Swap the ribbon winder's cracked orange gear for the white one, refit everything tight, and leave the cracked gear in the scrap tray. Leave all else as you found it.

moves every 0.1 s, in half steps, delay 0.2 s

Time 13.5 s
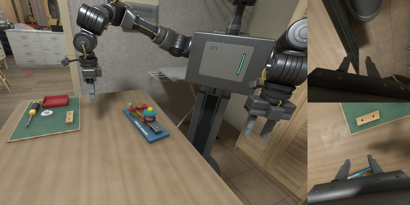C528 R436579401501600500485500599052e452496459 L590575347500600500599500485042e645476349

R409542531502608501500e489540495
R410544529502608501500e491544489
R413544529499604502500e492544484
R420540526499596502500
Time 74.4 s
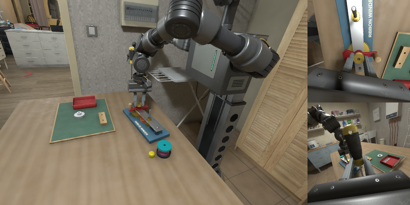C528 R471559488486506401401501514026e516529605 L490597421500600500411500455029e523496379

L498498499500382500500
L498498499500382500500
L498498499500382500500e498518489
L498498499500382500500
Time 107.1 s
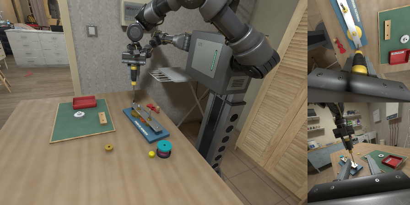C528 R473562484485505401401500515046e513530603 L481567434500600500401500517029e532472400

L500508497500416500500
L501508496503388500500
L501508496503380500500
L502508497501380498500
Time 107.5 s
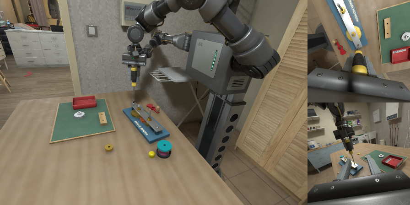C528 R473561485485504401401500515046e513530603 L481568434500600499401500488029e530475397

L501508498501378498500
L503508500500378500500
L503508500500378500500
L503508500500378500500e490524483
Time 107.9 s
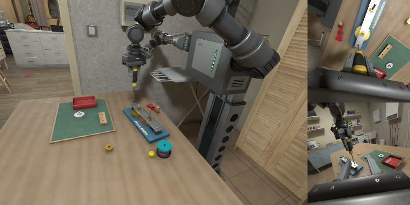C528 R473562485485504401401500515046e513530603 L482568433500600500439500421029e528480393

L503508500503378500500e489524485
L503508500501380498500e493516490
L502508501501378498500e495512494
L502508501501380498500e498504499
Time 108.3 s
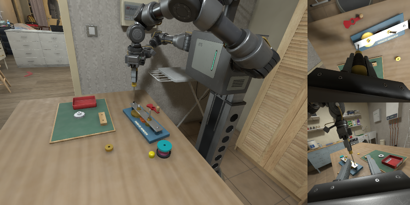C528 R473561485485504401401500515046e513530603 L482568433499600500514500401029e526484391

L502508504500380500500e496508499
L502508504500380500500e497504500
L500508503501380498500e496506502
L499508502501380498500e499504502
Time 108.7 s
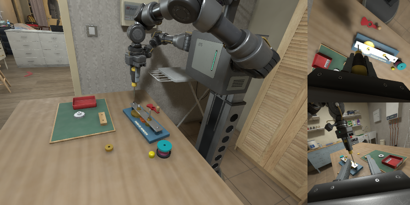C528 R473561485485504401401500515046e513530603 L483568434499600500581500441029e526484391

L500508503501380498500e497508500
L500508503501380498500e496506502
L499508502501380498500e498504503
L499508502501380498500e496506502
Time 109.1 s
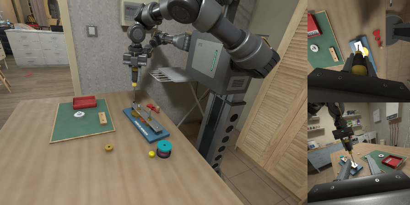C528 R473562485485504401401500515046e513531603 L483568434499600500599501517029e526484391

L499508502501380498500e498502503
L497508500501380498500e496508499
L497508500501386498500e492516497
L497508500501422498500
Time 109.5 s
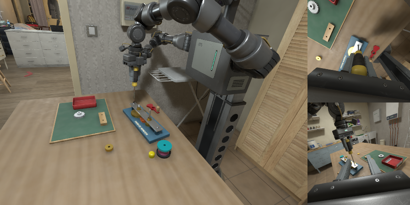C528 R473561485485504401401500515046e513530603 L482568435499600500558501582029e526484392

L500508500501466498500
L500508500
hold
hold
